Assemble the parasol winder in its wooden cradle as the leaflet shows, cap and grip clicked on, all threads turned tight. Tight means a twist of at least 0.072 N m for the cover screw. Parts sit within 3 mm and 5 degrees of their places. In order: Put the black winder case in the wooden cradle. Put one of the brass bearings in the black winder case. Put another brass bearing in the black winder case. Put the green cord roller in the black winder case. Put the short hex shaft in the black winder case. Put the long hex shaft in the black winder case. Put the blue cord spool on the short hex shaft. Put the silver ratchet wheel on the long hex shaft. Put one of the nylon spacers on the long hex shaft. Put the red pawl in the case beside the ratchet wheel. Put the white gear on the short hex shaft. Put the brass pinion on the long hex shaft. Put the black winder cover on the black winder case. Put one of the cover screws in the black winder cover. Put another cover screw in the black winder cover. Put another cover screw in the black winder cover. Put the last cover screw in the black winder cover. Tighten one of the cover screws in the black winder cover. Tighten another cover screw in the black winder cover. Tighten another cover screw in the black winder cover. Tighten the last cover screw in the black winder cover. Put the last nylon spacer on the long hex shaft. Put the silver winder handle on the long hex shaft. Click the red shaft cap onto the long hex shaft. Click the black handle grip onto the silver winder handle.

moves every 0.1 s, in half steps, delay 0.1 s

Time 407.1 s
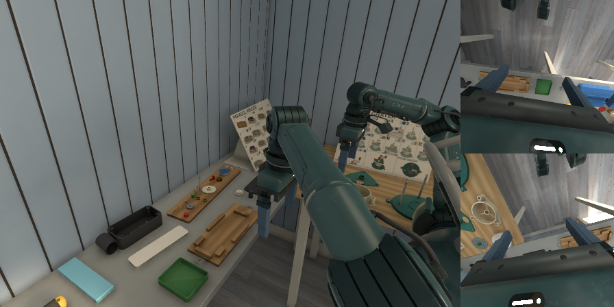C526 R588596435499600500440500420110e658564444 L522594366500600500440500420110e532556293

hold
R500496500 L500496500
R500488500e500488500 L500488500e500488500
R500478500e500476500 L500478500e500476500
R500468500e500466500 L500468500e500466500
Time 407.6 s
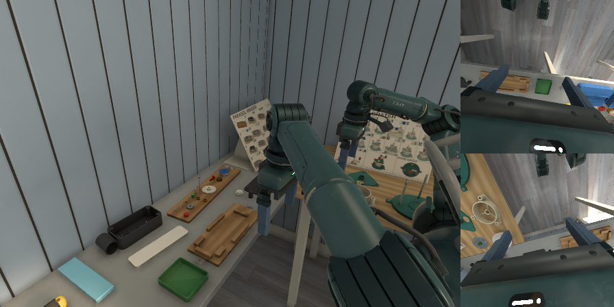C526 R588594435499600500440500420110e658564444 L522592366500600500440500420110e532555293

R500460500e500462500 L500460500e500462500
R500450500e498456498 L500450500e502458502
R500450500e498456498 L500450500e502458502
R500456500e500458500 L500456500e500458500
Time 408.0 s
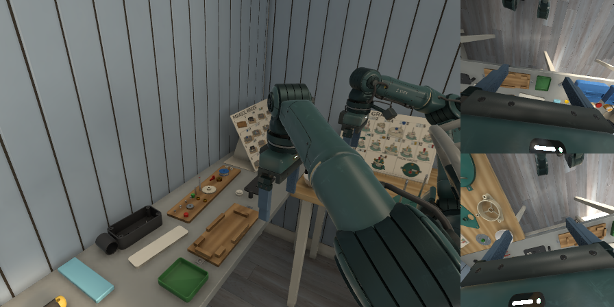C526 R588584435499600500440500420110e658555444 L522583366500600500440500420110e532547294

R500460500e500460502 L500460500e500458500
R500460500e500460502 L500460500e500458500
R500458500e500458500 L500458500e500458500
R500456500e500458500 L500456500e500458500
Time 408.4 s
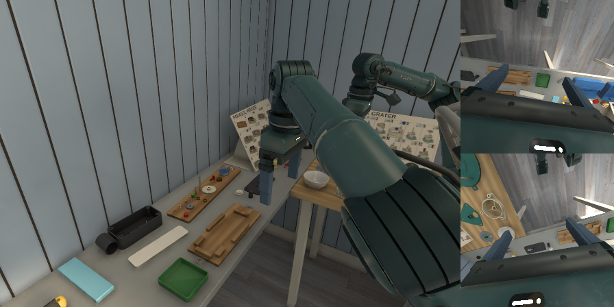C526 R588575435499600500440500420110e658546444 L522574366500600500440500420110e532538294

R500460500e500458500 L500458500e500458500
R500460500e500458500 L500460500e500460500
R500458500e500458500 L500460500e500460500
R500460500e500458500 L500460500e500460500
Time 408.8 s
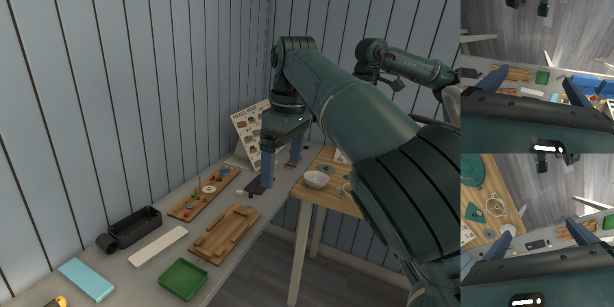C526 R588566435499600500440500420110e658537444 L522564366500600500440500420110e532529294

R500462500e500460500 L500462500e500460500
R500460500e500460500 L500462500e500460500
R500460500e500460500 L500460500e500460500
R500460500e500460500 L500458500e500460500
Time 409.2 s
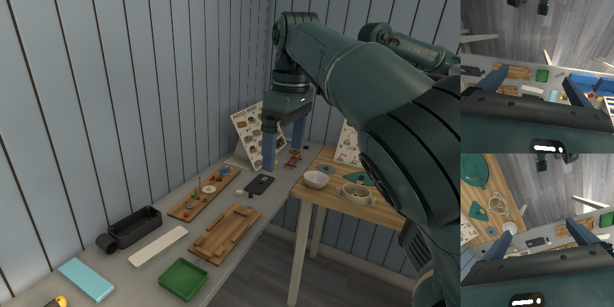C526 R588557435499600500440500420110e658528444 L522556366500600500440500420110e532520294

R500462500e500460500 L500460500e500460500
R500462500e500460500 L500462500e500460500
R500464500e502460502 L500464500e498460498
R500470500e504462503 L500470500e496460497
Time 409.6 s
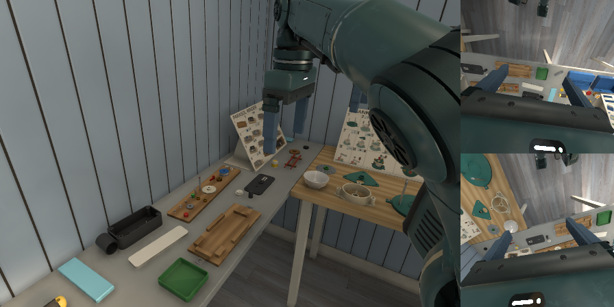C526 R588549435499600500440500420110e658520444 L522547366500600500440500420110e532511294

R500480500e502472502 L500480500e498470498
R500490500
hold
L500498500
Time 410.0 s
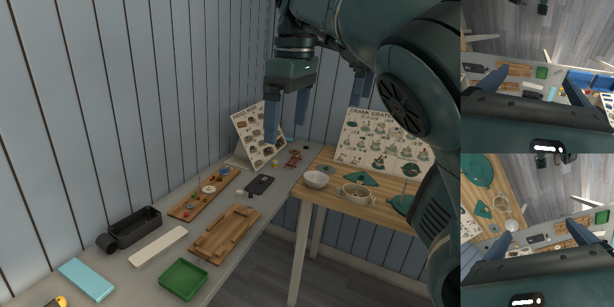C526 R588545435499600500440500420110e659514445 L522544366500600500440500420110e532505293

hold
hold
hold
B505499501
B515497502
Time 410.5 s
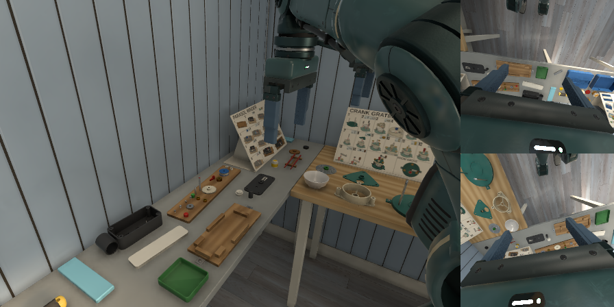C526 R588545435499600500440500420110e658514444 L522544366500600500440500420110e532505293

B528494504
B539492505
B548491507
B556490508
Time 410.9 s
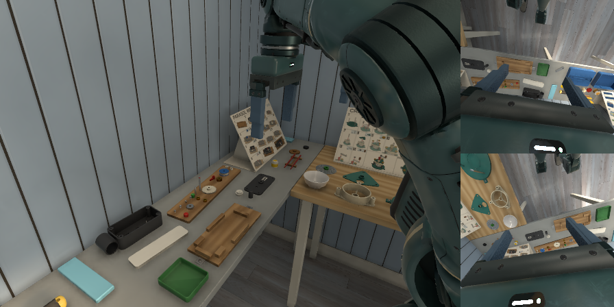C526 R580545443499600500441500419110e650514453 L515544373500600500440500420110e525505300

B561488509
B564487509
B564487509
B563488509
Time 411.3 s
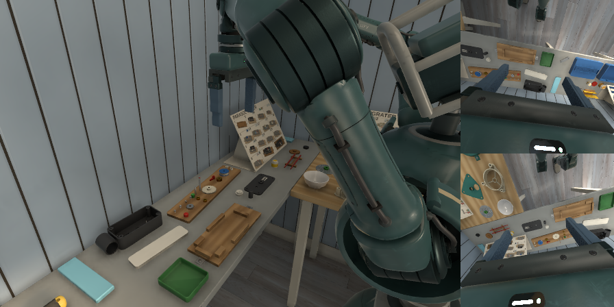C526 R559545461499600500443500418110e630514473 L496544390500600500443500418110e509505317

B559489509
B553490508
B544491506
B534493505
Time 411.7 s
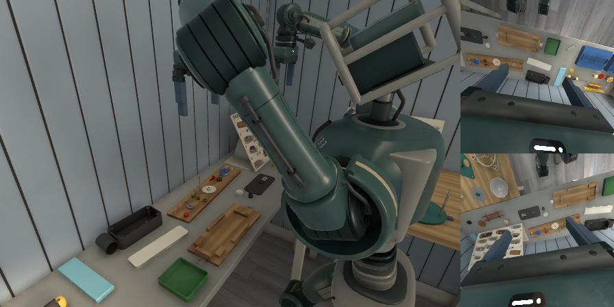C526 R538545479500600500445500416110e608514492 L477544406500600500445500417110e491505334

L505498497 B524495503
B512498502
hold
hold
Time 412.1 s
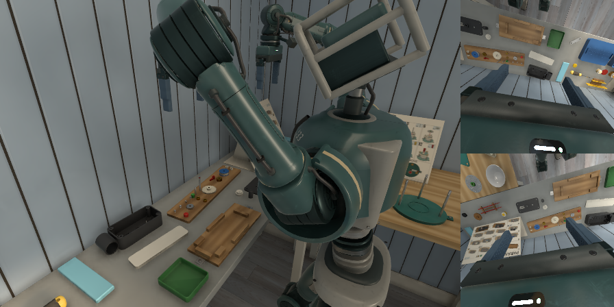C526 R529545487500600500446500416110e599514501 L468544413500600499446500416110e484505341

hold
hold
hold
hold
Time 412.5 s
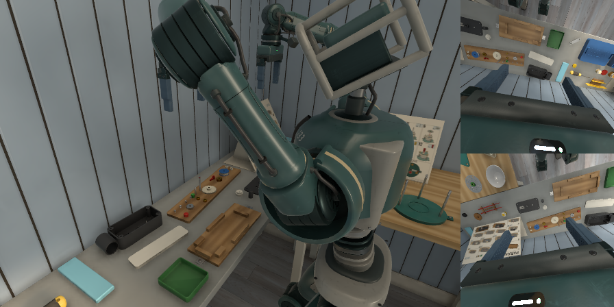C526 R530545486499600500446500416110e599514500 L469544412500600500446500416110e484505340

hold
L509478508500486500500
R502498502 L521460520500466500492
R510480514500508500500e499508508 L544468540500434500500
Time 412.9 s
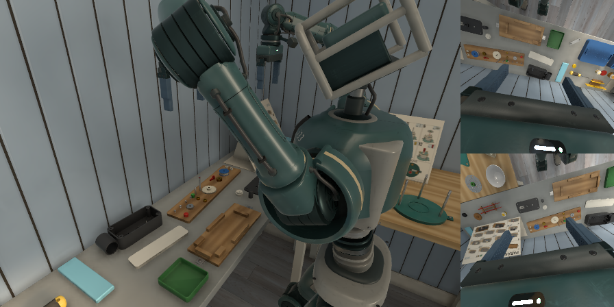C526 R529545486499600500446500416110e599514500 L470542413500600500449500414110e485505341

R522466526500516498500e504512511 L562490553500406500500
R539490547500528498500 L569504560500394500500
R553524563500538500500e543548533 L567512559502394498500
R546562556500534500500e546564540 L560544554502404498500e519494535
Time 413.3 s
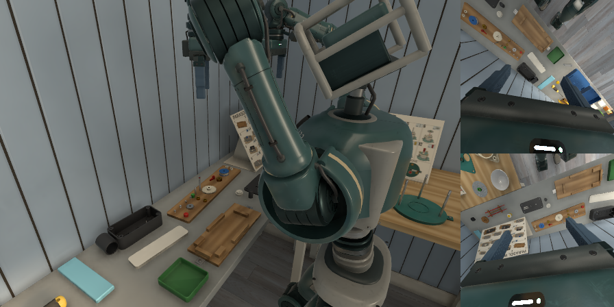C526 R534542491500600500437500423110e601517503 L481539423500600499508499400102e496498351

R529592535500522500500e536570540 L551580547500418500500e479512527
R513608518500512498500e526574539 L535604532500436500500e456522521
R508610511500508500500e524570530 L524610524500454498500e450528520
R509608509500506500500e523560522 L519608517502468498500e462524520
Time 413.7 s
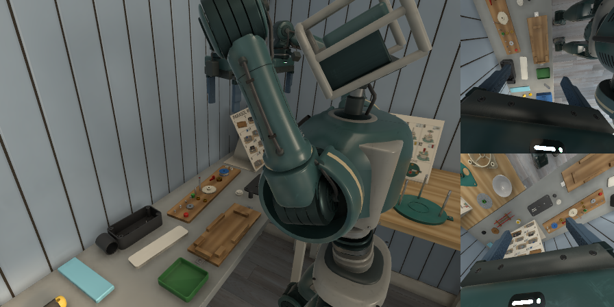C526 R541559500500600500423500436110e610532511 L492554433499600499564500423102e495499357

R507610507500504500500e522554516 L516608513502476500500
R505610505500502500500e518550513 L513610510500482500500
R504610503500502500500e514550512 L509612508500486500500
R502610502e512552512 L507612507500488500500
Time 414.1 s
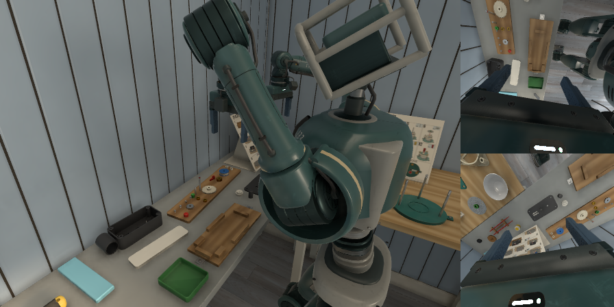C526 R542583502500600500421500438110e614544515 L496577436500600500578500437102e490503363

R502610500e506554511 L507612505500490500500
R502602500e507550509 L505610505500492500500
R502592500 L503610505502494500500
R502572500 L502612502502494500500
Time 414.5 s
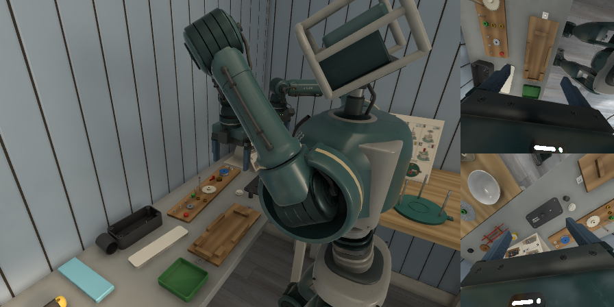C526 R543607502501600500421500439110e616555518 L498602437500600500582500443102e488507374

R500554500 L502610502
R500532500 L500600502500498500500
R500512500 L500588500
L500574500e489542541
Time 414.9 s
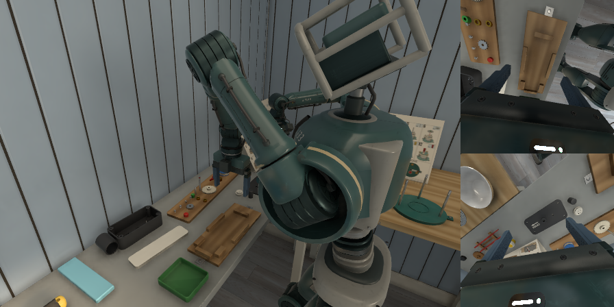C526 R543619502501600500421500439110e616559518 L498625437500600500584500446102e487515387

L500560500e483540528
L500536500e488526514
Le495510505
hold
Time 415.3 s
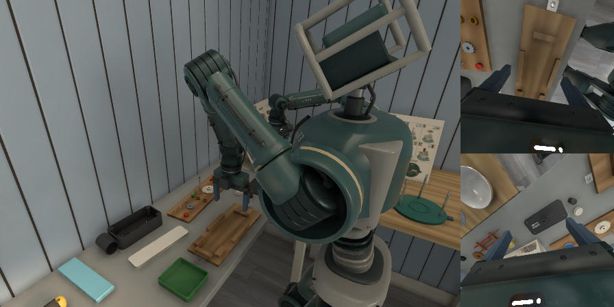C526 R543619502500600500421500439110e616559518 L498638437501600500584500446102e484523394

hold
R500500500500502500500 L486480500
L464462496500500500494
R500500500 L430470493500502500500e446508443
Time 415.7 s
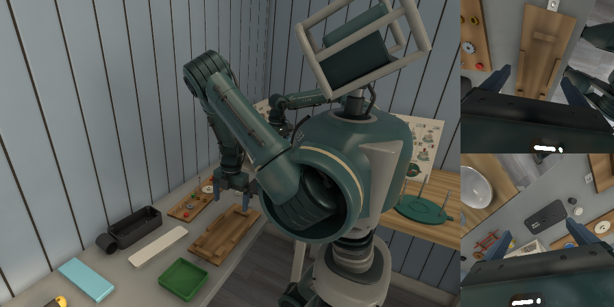C526 R543619502500600500420500439110e616559518 L497637437500600500584500446102e483523392

L399488488500504500500e412546427
L381500485500506500500e400572415
L377502484e412584417
L379502487500504502500e429590424
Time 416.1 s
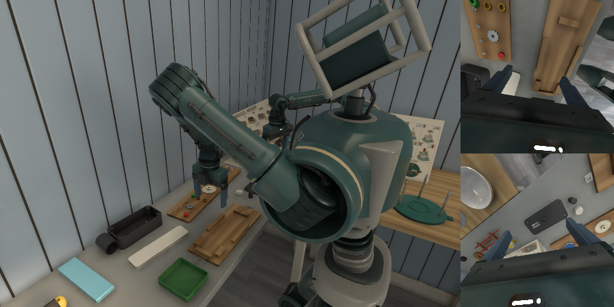C526 R543619502500600500420500440110e616559518 L478632436500600501583500444096e467530377

L379502487498504502500e454570444
L379502485498504500500
L379500487500506500500
L382500489
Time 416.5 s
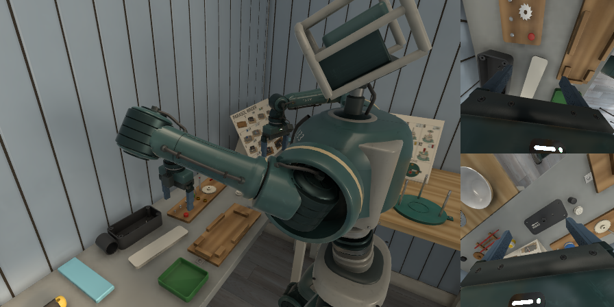C526 R543619502500600500420500440110e616559518 L451632433501600500581499441096e456545365

L382500489500504502500
L396510489500506502500
L414522492
L448532496
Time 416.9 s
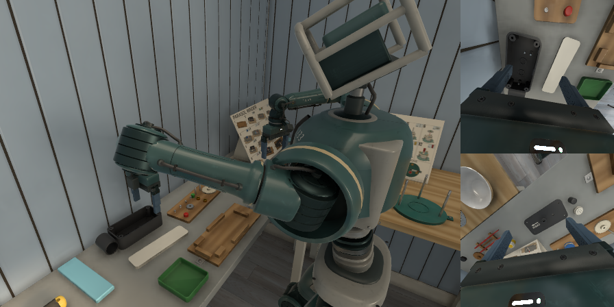C526 R543619502500600500420500440110e616559518 L427633430501600500579499438096e454553365

L478532498
L496520501
hold
hold
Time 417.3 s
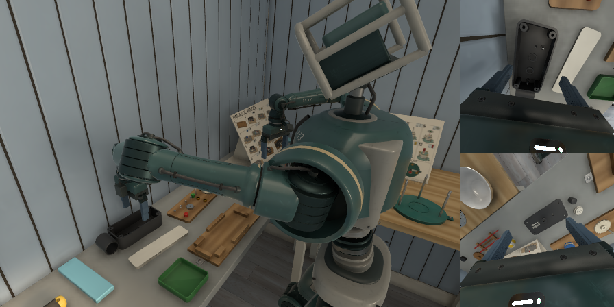C526 R543619502500600500420500440110e616559518 L420639429500600500578500438096e454559367

L500500502500502500500
hold
hold
L493524507
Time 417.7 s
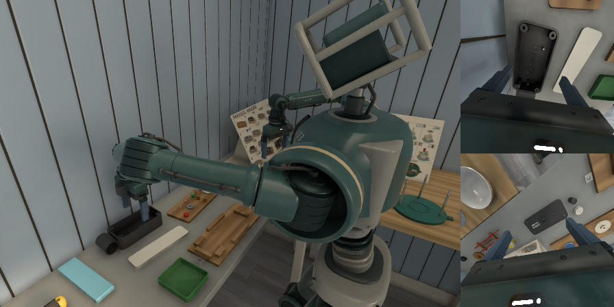C526 R543619502500600500420500440110e616559518 L419639430500600500578500437096e454559368

L486546514
L488558512
L493554507
L498548502
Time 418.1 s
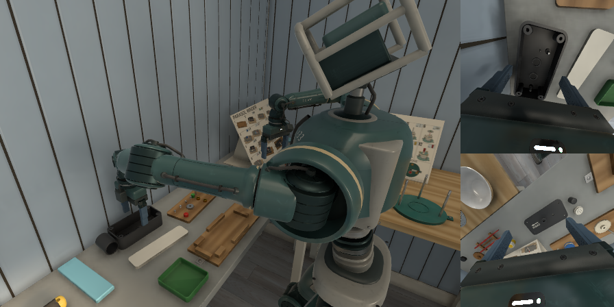C526 R543619502500600500420500440110e616559518 L418647432501600500578499437096e455566372

L498538502
L498522500
L500508500
hold
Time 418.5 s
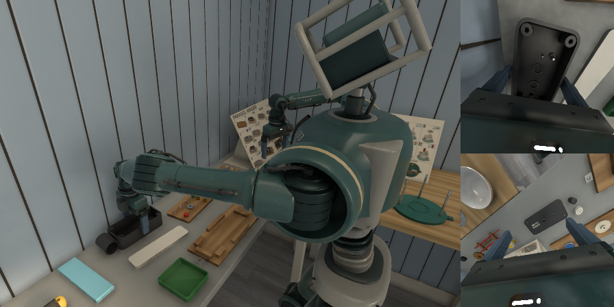C526 R543619502500600500420500440110e616559518 L417656432501600500578499437096e455571374

L500500500500500500460
L500500500500500500460
L500500500500500500460
L500500500500500500460
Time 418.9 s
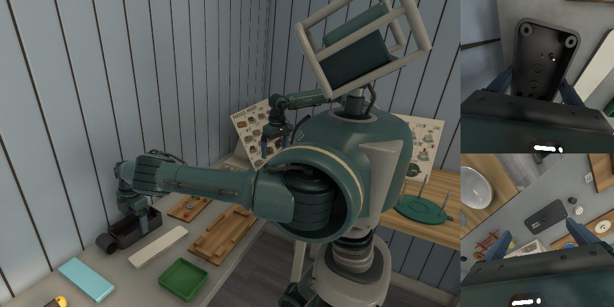C526 R543619502500600500420500440110e616559518 L417656432500600500578500437085e456571374

L500500500500500500490
L500500500500500500490
L500500500500500500490
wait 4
L500472500
Re500502500 L502442500e496454487
L518416501
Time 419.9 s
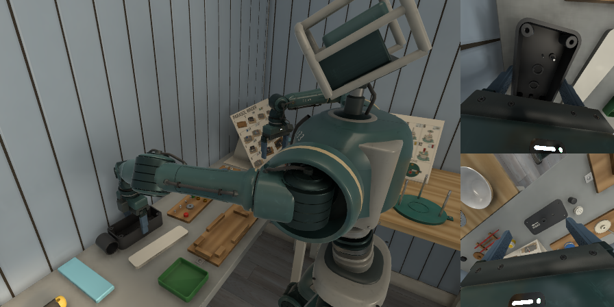C526 R543619502500600500420500440110e616559518 L417654432501600500578499437085e455570374

L545414499500498500500
L579444501500496500500
L608480499500496500500
L622498497500496498500e498474473
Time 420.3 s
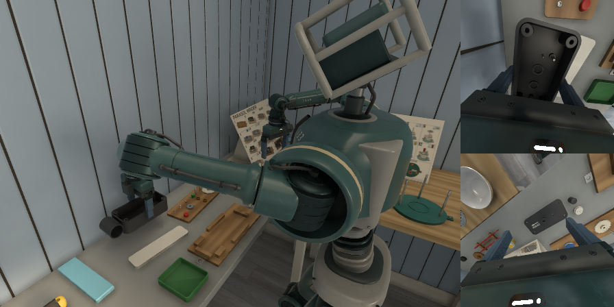C526 R543619502500600500420500440110e616559518 L426638432500600500579501438085e454556367

L622498499500494498500e501480482
L623498502
L623498502500496500500
L622498499500496500500
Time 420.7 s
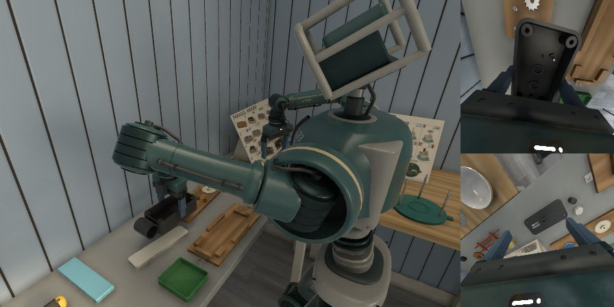C526 R543619502500600500420500440110e616559518 L453638432500600501581500441085e455550364

L622500499498494500500
L622500499
L619502501500496498500e521480548
L599516500500496498500
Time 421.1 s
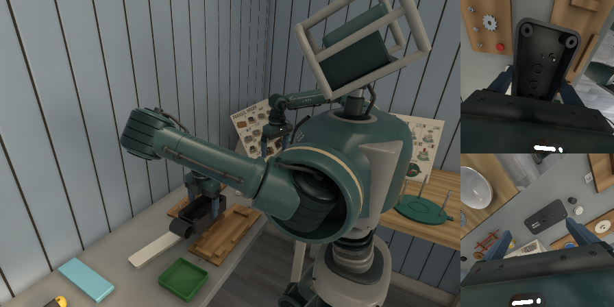C526 R543619502500600500420500440110e616559518 L479638431499600500583500444085e458545370

L575534498500496500500
L545542499
L518536499
L504520501
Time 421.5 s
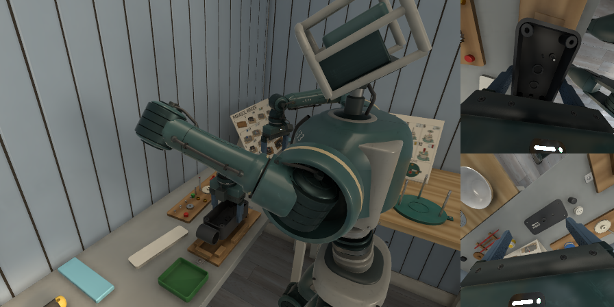C526 R543619502500600500420500440110e616559518 L496645431500600500584500446085e461546380

hold
hold
hold
L498506500
L498514500498500500500
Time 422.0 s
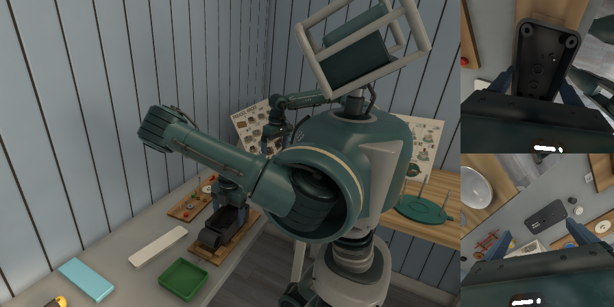C526 R543619502500600500420500440110e616559518 L496647431500600500584500446085e461548381

L500516500
L500510500
L500510498
hold
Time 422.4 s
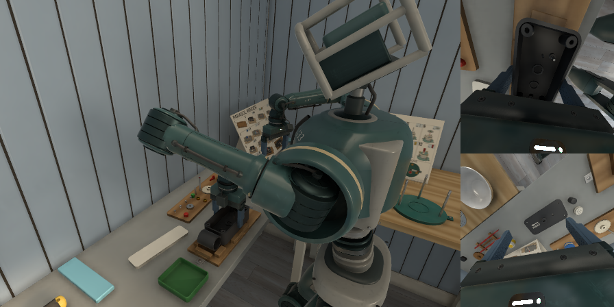C526 R543619502500600500420500440110e616559518 L496649431501600499584499446085e461550381

hold
L500504498
L500500500
hold
hold
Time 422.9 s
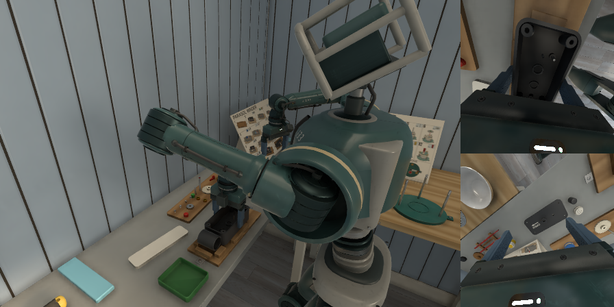C526 R543619502500600500420500440110e616559518 L496649431501600499584499446085e461549381

hold
L500500498
hold
L500500498
L502500498
L502500500
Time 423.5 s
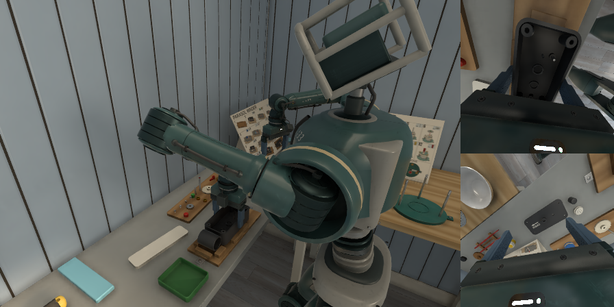C526 R543619502500600500420500440110e616559518 L496649431500600500584500446085e461549381

L502500502
L499500504
L497500504
L496500501
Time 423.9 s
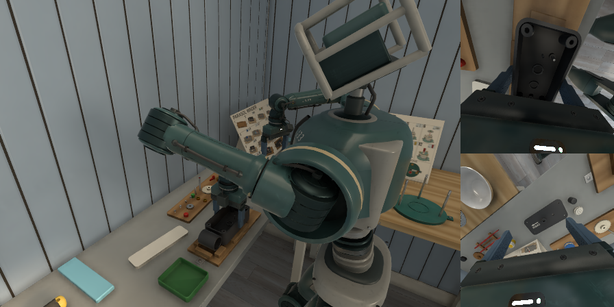C526 R543619502500600500420500440110e616559518 L496649431501600499584499446085e461549382

L496500497
L497500495
L500500498
hold
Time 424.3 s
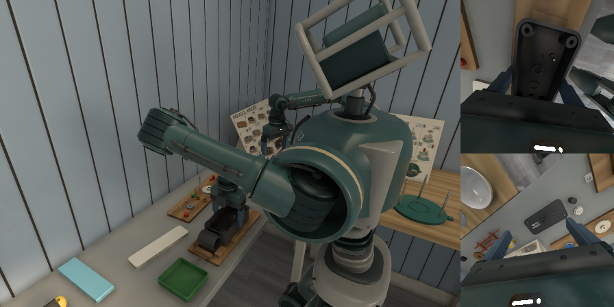C526 R543619502500600500420500440110e616559518 L496649431500600500584499446085e461549381

L502502500
L502504500
hold
L500504500
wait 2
L500502500
L500500500
L498500500
hold
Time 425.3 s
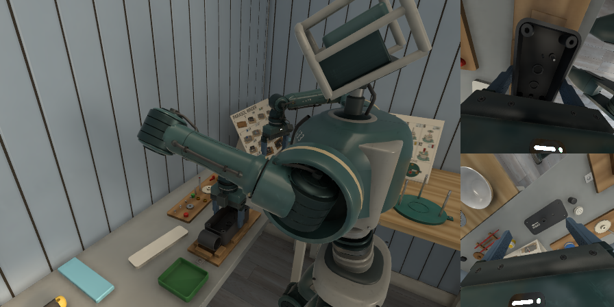C526 R543619502500600500420500440110e616559518 L496649431501600499584499446085e461550381

hold
L500500502
hold
L502500502
L504500501
L504500499
L501500496
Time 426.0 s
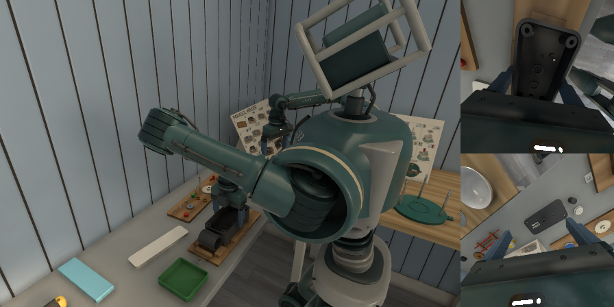C526 R543619502500600500420500440110e616559518 L496649431500600500584499446085e461550382

L497500495
L494500497
L494500501
L495500503
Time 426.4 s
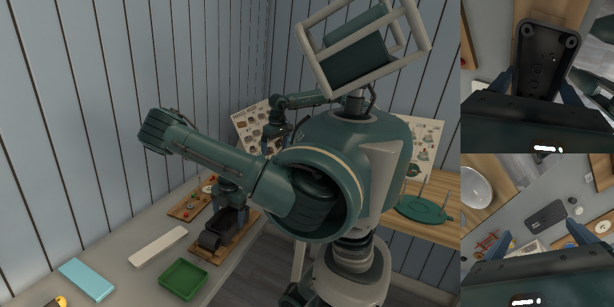C526 R543619502500600500420500440110e616559518 L496649431501600500584499446085e461549381

L497500504
L502500502
L506500503
L506498499
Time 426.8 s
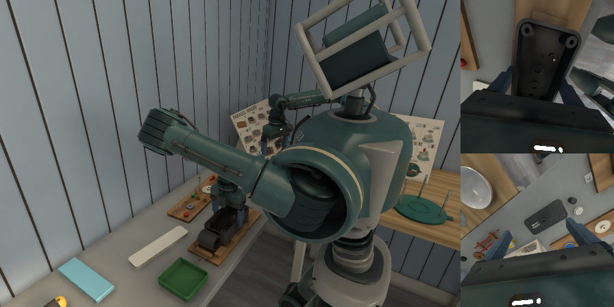C526 R543619502500600500420500440110e616559518 L496649431500600500584500446085e461550382

L505498495
L503498492
L499498492
L499500494e500496498
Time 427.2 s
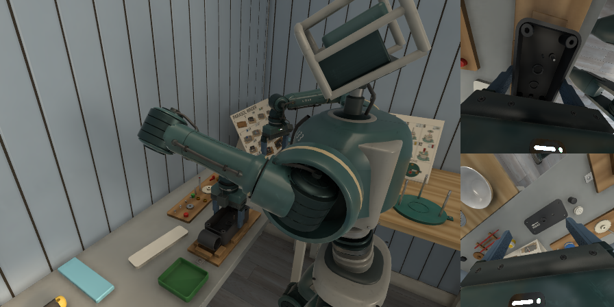C526 R543619502500600500420500440110e616559518 L496649431499600500584501446085e461549382

L498500498e502494500
hold
L502498498
L502500498
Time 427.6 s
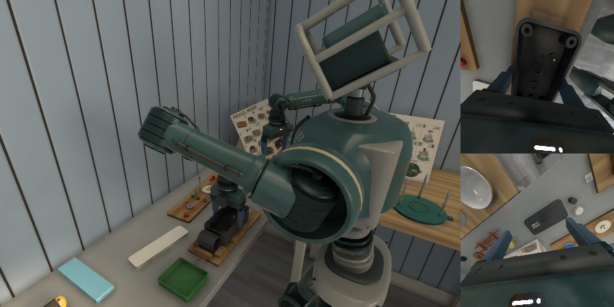C526 R543619502500600500420500440110e616559518 L496649431500600500584500446085e461549382

L502502498
hold
hold
hold
L502508498
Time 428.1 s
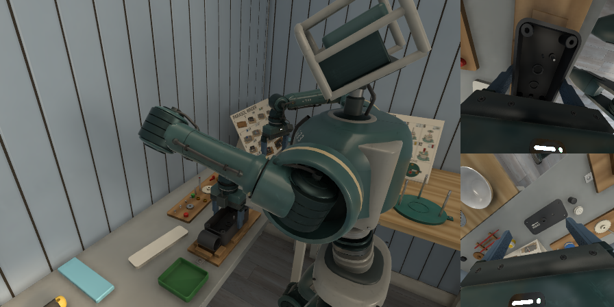C526 R543619502500600500420500440110e616559518 L496650431500600500584500446085e461549382

L500516500
L500518500
L500512500
L500506500
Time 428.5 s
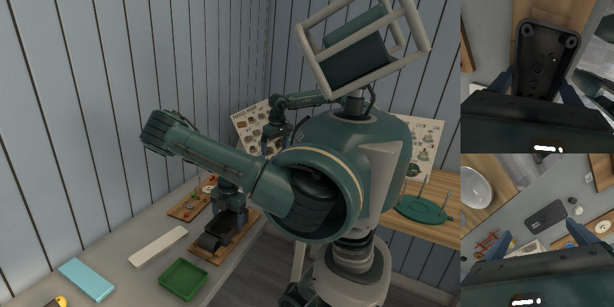C526 R543619502500600500420500440110e616559518 L496653431500600500584500446085e461551383

hold
hold
R486480500500498500500 L500506498500500500514
R468462497500494500460 L500502498
R432470493500486500460 L500478500
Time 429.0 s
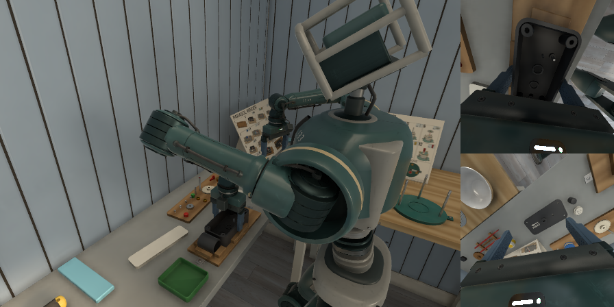C526 R542618502500600500421500439110e615558518 L496653431500600500584500446085e461551383

R402488490500482500460 L500444500
R386498488500480500462 L497408495502500500500
R383500487500478500500 L492386487
R381502487500478502500 L484384471
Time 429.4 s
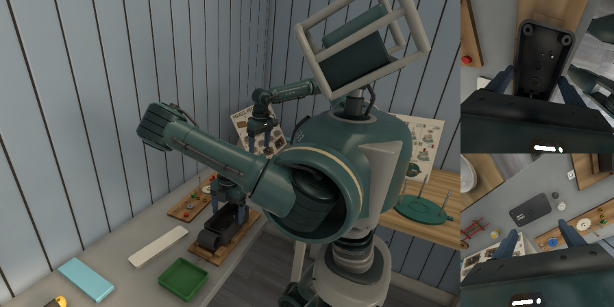C526 R524614501501600500428501430078e595549520 L495642431500600500584500446094e461545378

R381502487500478502500e384484479 L473392453e499440409
R383502487500478502500e387490472 L459414431e498456388
R383502487500480502500 L449434413e496478372
R390510488500480502500 L441460399498500498500e498500362
